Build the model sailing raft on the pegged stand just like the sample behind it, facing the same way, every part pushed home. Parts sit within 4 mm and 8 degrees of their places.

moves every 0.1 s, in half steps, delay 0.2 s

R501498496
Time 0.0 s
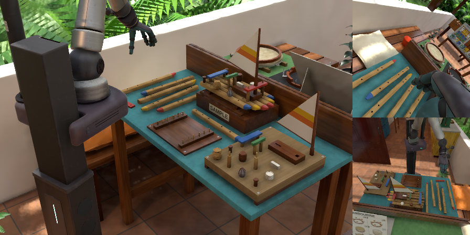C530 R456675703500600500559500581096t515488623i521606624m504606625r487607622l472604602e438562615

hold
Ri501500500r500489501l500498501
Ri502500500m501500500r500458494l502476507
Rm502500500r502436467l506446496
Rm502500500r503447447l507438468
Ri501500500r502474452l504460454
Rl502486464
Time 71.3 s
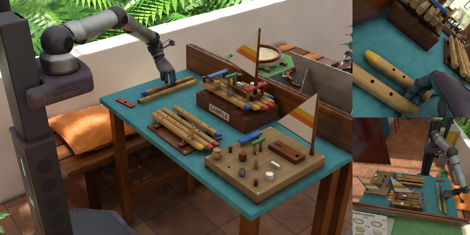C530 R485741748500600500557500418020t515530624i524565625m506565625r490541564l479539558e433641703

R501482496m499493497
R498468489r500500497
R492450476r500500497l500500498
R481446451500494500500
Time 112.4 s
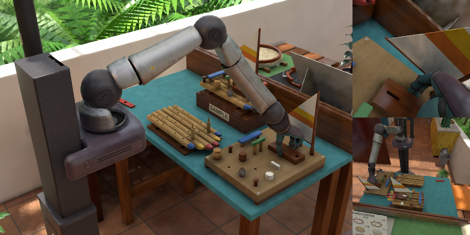C530 R594730582500600500581500559047t515516624i524578625m506578625r490541563l479539557e520608557

R498458499r500500497l500500498
R496444501r500501497l500500498
R491432501
R475420504r500501497l500501498
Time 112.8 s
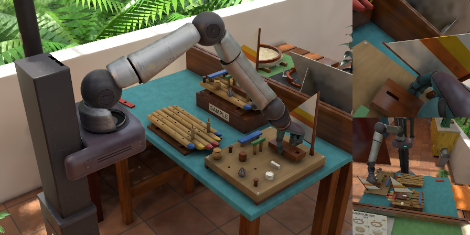C530 R594726582500600501581500559047t515516624i524577626m506578625r490540560l479539554e519606557

R448408509
R413416518
R379436525r500501498l500501499
R355464534
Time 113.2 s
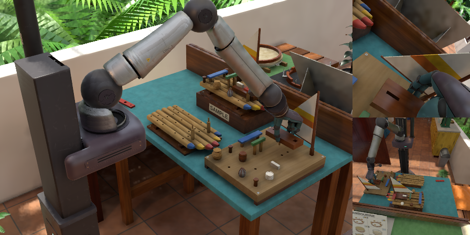C530 R587711583500600501581499558047t515516624i524577626m506578625r490541557l479540552e511591559

R343484538
R340496546e404456581
R340498550e394470596
R345498560
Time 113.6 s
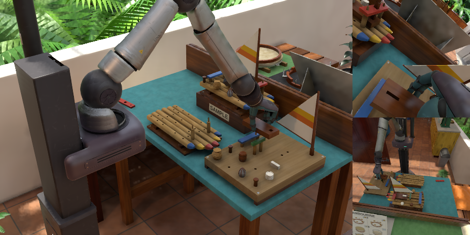C530 R566707589500600501581499559047t515516624i524577626m506578625r490542556l478541551e501581561

R352498567
R357498577
R363500588
R370502599
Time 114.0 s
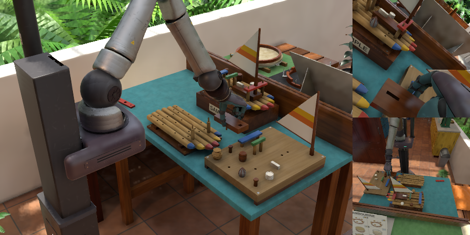C530 R541707599500600501581500559047t515516624i524577626m506578625r490542556l478541551e483577576

R378504608e367514566
R392522604
R413548590
R438570567
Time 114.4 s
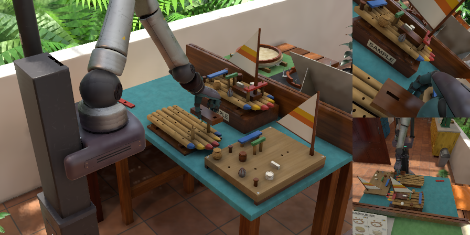C530 R520707615500600500581500559047t515516624i524577626m506578625r490542556l478541551e463577588

R463578538
R481570517500500500500
R492554504
R498534499
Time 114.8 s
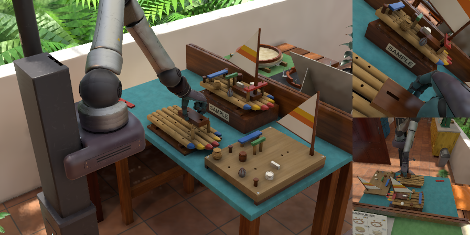C530 R511718626500600500581500558047t515516624i524577626m506578625r490542556l478541551e450587600

R499518497
hold
hold
hold
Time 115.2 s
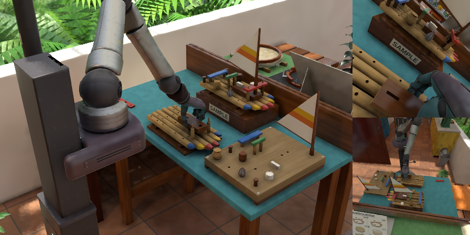C530 R510724627500600500581500558047t515516624i524577626m506578625r490542556l478541551e449594604

hold
R501500498502500501500
R503502499504500501500
R503506499t500518497r500501500
R501508496504500501500
R501510498
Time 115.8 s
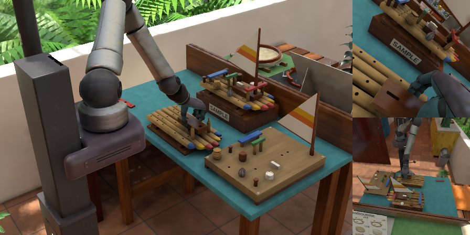C530 R510725627500600501581500558047t515516624i524577626m506578625r490542556l478541551e450595604

R499512497
hold
hold
hold
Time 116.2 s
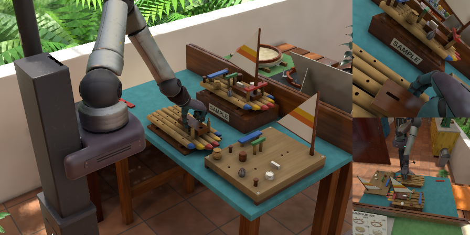C530 R510726627499600502581499558047t514516624i524577626m506578625r490543556l478541551e451596605

hold
R501506496
R501512498
R501518498
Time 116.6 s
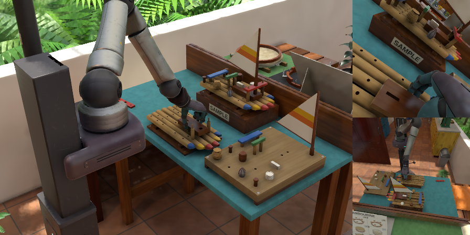C530 R510727627499600502581499558047t514516624i524577626m506578625r490543556l478541551e451597605

R499518497
R499514497
hold
hold
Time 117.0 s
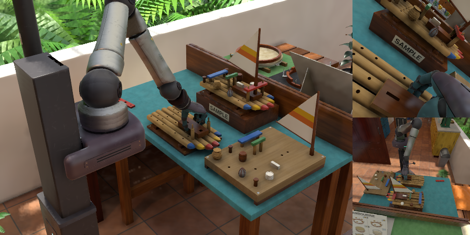C530 R510730627499600502581500558047t514516624i524577626m506578625r490543556l478541551e451600607

hold
Rt502513498i500493499m500494499
Rt501505500i500498500m500498500
R499500497t500499500i500501500m500501500
Rt500497500i500503500m500503500
Rt500495500i500505500m500505500
Rt501494500i500507500m500507500r500498503l500499502
Rt501496500i500505500m500504500r500498506l501498505
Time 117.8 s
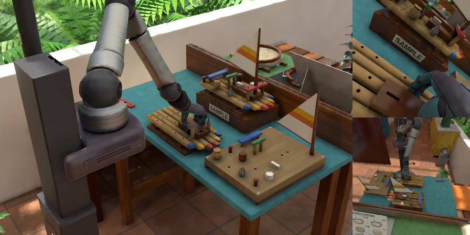C530 R510731627499600502581499558052t514513624i524579626m506580625r490543556l478541551e451601607

Rr500499504l500499504
Rr500499503
Rr500500502l500500502
hold
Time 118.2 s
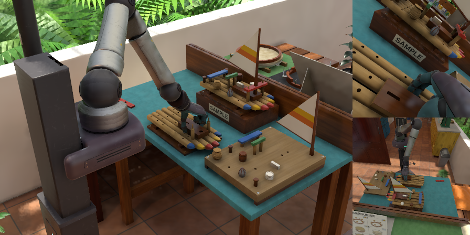C530 R510731627499600502581499558061t515509624i524585626m506585625r490541561l479539555e451601607

Rr500500502
R501496498r500500502l500500502
R501490498
R501482498r500500502
R499470496l501500501
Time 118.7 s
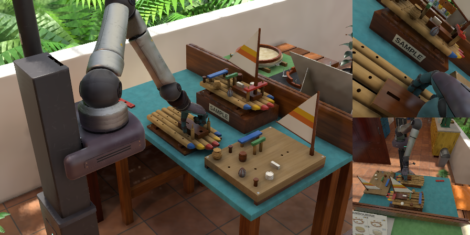C530 R510730627499600502581499558062t515508624i524585626m506585625r490541564l478539558e451600607

R499458496
R499458497r500499501
R499466497
hold
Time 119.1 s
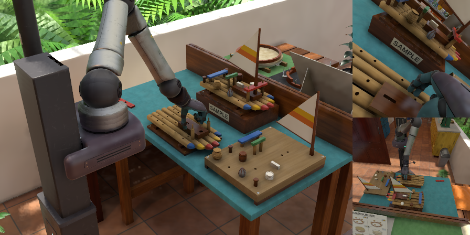C530 R510726627499600503581499558062t515508624i524585626m506585625r490541565l479539559e451597605

hold
hold
hold
R501486496t500507500i500495500m500494500e495492496
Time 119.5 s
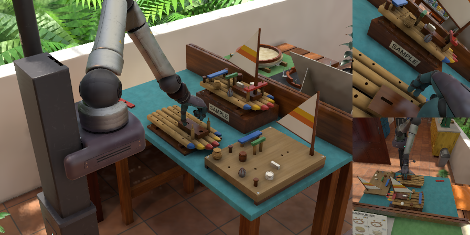C530 R510723627499600502581499558062t515508624i524585626m506585625r490540566l479539559e451593603

R505474493t500513500i500488500m500488500
R514454484m500488500
R530440468t500511500i500488500m500488500
R558436444t500509500i500494500m500495500
R583442419t500504500i500494500m500495500
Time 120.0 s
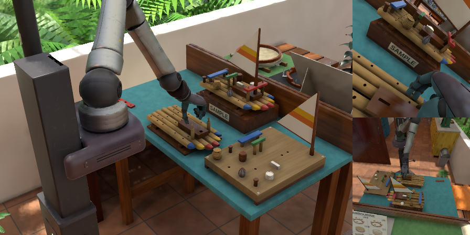C530 R511718626499600502581499558039t515520624i524574626m506574625r490540566l479539559e452587599

R605460399498500499500t500502500i500496500m500496500
R616474388i500498500m500499500e619472427
R621488384t501506499i499496499m500497499r500501499l500500499e621488426
R622494382t500502499i500497499r499500500l500499500e621496421
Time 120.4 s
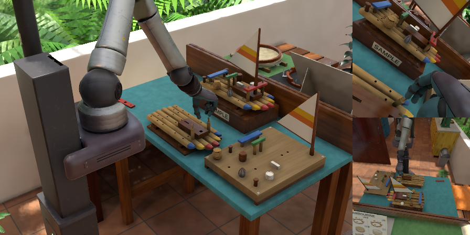C530 R523710615499600502581499558027t515526624i524568626m506568625r490540566l479539559e464580591

R623496380t501508498i499495498m500495498r500501498l500500499e616502416
R623498380500500500500t500501500i500499500m500499500r500500501l500500501
R623500380498500499500t500507499i500497500m500497500r500500498l500500499
R623506380t501511497i500495499m500496499r500500497l500500497
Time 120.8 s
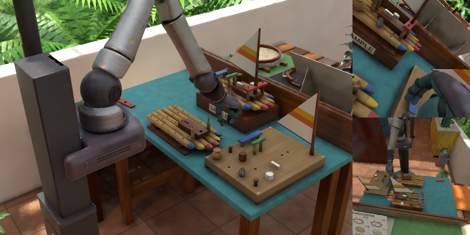C530 R545709595499600501581500559018t516531623i523563624m506564624r490540565l479539559e488579575

R622518382t499496501i500503501m500502501r500500501l500500501e592538420
R619532385
R601556400t499490503r500500502l500500502
R582576418r500500501
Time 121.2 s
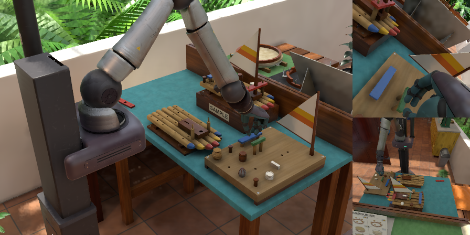C530 R563710578499600501581500558008t516538622i523560624m506561624r490540563l478539557e500582563

R553584446499500497500
R528582469
R511566487
R502548494
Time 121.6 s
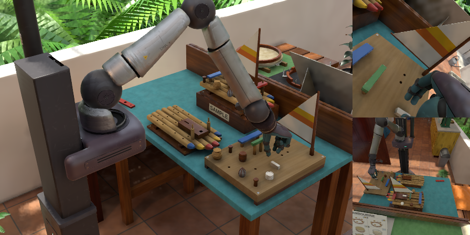C530 R578721564499600500581500559023t515528625i523566626m506566625r490540566l478539559e513594556

R499528497
hold
hold
hold
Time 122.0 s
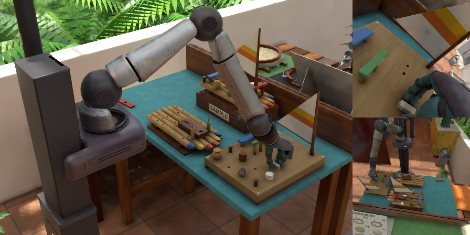C530 R580730562500600500581500559023t515528625i523566626m506566625r490540566l478539559e518602557

hold
Rt500507500i500494500m500495500
hold
Ri500494500m500495500
Rt500506500i500494500m500495500
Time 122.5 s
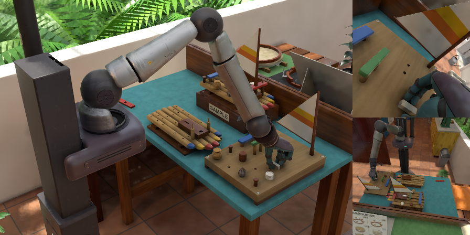C530 R580731562500600500581500558022t515529625i523565626m506565625r490540566l478539559e518603557

Rt500505500i500494500m500495500
Rt500501500i500498500m500497500
Rt501506497i500496498m500498498r500500499
Rt501512495i499494497m499496497r500500497l501500498
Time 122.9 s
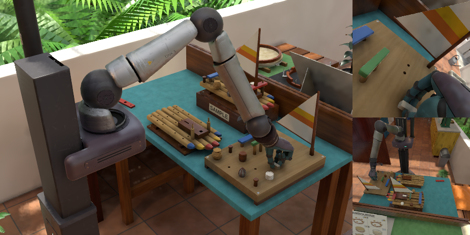C530 R580730562500600500581500558009t515535625i524559626m507559626r490540566l478539559e518602557

Rt502516494i499492497m499494497
Rr500500497l501501497
R498492499i498492497r500500497
R500484500m500494497l501500498
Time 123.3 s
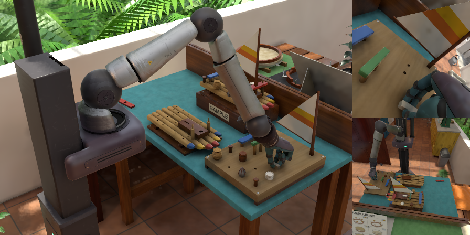C530 R580731562500600500581500558008t515536624i524558626m506559625r490540564l479539558e518603557

R498472499r500500497l500500498
R498460499
R498450499r500500497l500500498
R499446497
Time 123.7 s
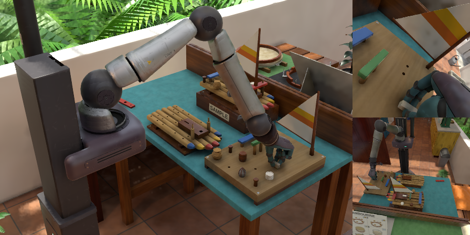C530 R580728562500600500581500558007t515536624i523558625m506558625r491540560l479540555e516600556

R496442499r500501498l500501498
R493436502
R475432512
R444432527r499501499l500501499
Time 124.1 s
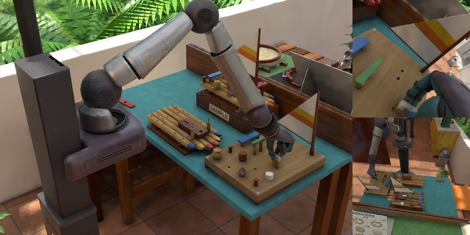C530 R580721562500600500581500559007t515536624i523558625m506558625r491540558l479540553e514594555

R410444545e435434528
R381464562e427442544
R366484574499498502500t501514496r500501499l500500499e424456560
R359494582e420466572
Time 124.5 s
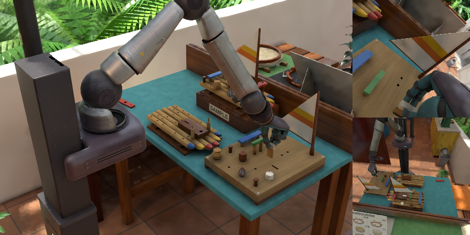C530 R573710566501600500581499558007t515536624i523558625m506558625r490541557l478541552e506584556

R361498587e413476580
R364500592
R370500599
R376500607
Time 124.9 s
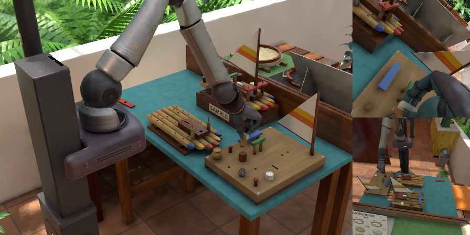C530 R548708581500600500581500559007t515536624i523558625m506559625r490542556l478541551e489577571

R382498613
R388498620500498500500
R395500624
R400500628
